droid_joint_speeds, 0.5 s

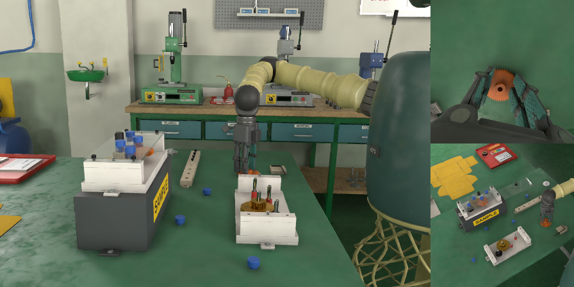R joints 106 56 73 131 95 82 -68, 550 -185 881, -1 0 -100, -63 -78 0, 40. Torso joints 551. Base. Camera 761 1029 1271, -9 -97 -25, -100 8 2

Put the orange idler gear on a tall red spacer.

[0.00, 0.00, 0.00, 0.00, 0.00, 0.00, 0.00, 0.87, 0.000, 0.000, 0.000, 0.000]
